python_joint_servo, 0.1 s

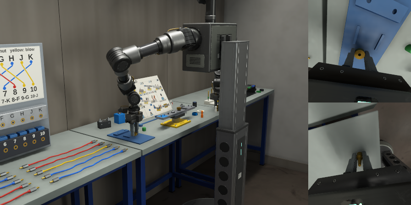R joints 55 75 -122 115 -28 -31 24, 215 -466 15, 0 0 -100, -100 1 0, 17. L joints 67 62 -122 114 -44 -28 -43, 304 411 35, 0 0 -100, 8 -100 0, 28. Torso joints 932. Base. Camera -866 1745 613, 59 -77 -22, -79 -61 -1
right.servo_j([0.955, 1.307, -2.126, 2.000, -0.481, -0.540, 0.419])
right.gripper.move(0.017)
left.servo_j([1.170, 1.091, -2.121, 1.983, -0.762, -0.495, -0.757])
left.gripper.move(0.028)
torso.move(0.932)
base.move(0.000, 0.000, 0.000)

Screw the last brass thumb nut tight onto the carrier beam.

right.servo_j([0.955, 1.307, -2.126, 1.998, -0.480, -0.537, 0.417])
right.gripper.move(0.000)
left.servo_j([1.242, 1.093, -2.096, 2.108, -0.898, -0.519, -0.564])
left.gripper.move(0.000)
